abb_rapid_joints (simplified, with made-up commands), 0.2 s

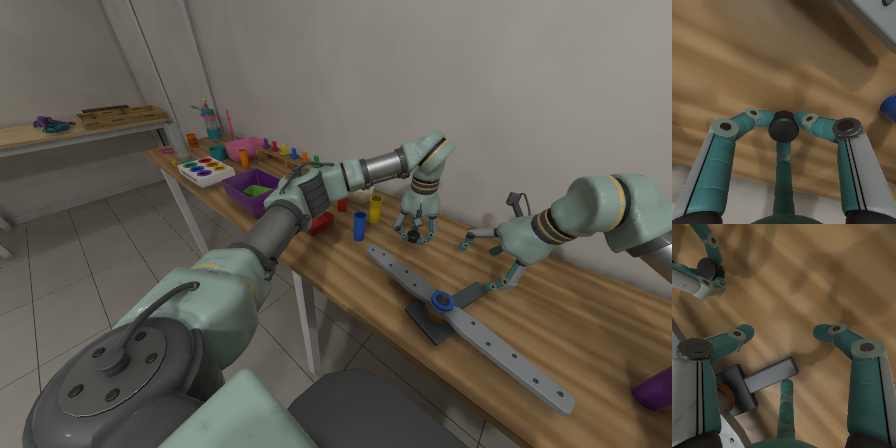R joints 83 14 -67 81 -130 98 -65, 598 41 930, 20 41 -89, 19 -91 -38, 86, tips 0 -46 147, 40 23 147, -51 35 148. L joints 87 30 -72 76 -145 127 139, 605 207 906, 7 -1 -100, -76 65 -6, 26, tips 0 21 146, 19 -11 146, -18 -11 146. Torso joints 264. Base. Camera 95 57 1313, 61 51 -60, 64 -77 0
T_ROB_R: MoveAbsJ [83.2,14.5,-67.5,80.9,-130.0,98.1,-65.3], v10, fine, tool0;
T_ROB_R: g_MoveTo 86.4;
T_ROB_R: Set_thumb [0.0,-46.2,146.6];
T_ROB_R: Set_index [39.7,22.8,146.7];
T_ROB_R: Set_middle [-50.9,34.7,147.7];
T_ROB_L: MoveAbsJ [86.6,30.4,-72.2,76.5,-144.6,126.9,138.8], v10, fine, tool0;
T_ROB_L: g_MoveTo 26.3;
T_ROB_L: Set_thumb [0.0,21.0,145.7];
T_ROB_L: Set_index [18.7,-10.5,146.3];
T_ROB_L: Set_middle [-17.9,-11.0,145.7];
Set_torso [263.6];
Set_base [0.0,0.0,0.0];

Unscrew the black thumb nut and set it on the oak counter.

T_ROB_R: MoveAbsJ [91.1,13.4,-72.7,90.4,-132.9,106.4,-59.0], v200, fine, tool0;
T_ROB_R: g_MoveTo 78.7;
T_ROB_R: Set_thumb [0.0,-46.7,146.4];
T_ROB_R: Set_index [39.6,22.9,146.8];
T_ROB_R: Set_middle [-41.6,24.4,146.8];
T_ROB_L: MoveAbsJ [85.3,28.1,-73.9,68.7,-143.8,126.1,135.6], v200, fine, tool0;
T_ROB_L: g_MoveTo 11.6;
T_ROB_L: Set_thumb [0.0,-0.1,134.5];
T_ROB_L: Set_index [-9.5,6.3,128.3];
T_ROB_L: Set_middle [8.1,3.8,128.5];
Set_base [-0.2,-0.2,0.0];
